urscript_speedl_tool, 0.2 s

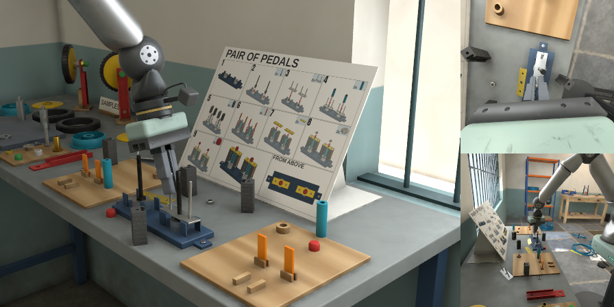R -106 356 937, 20 96 -20, -55 -6 -83, 4. Camera 1196, 0 30 95, 100 1 0

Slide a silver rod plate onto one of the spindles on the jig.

speedl(in_tool([-0.002, 0.009, 0.007, 0.17, 0.05, 0.05]), a=5)
rq_move(254)
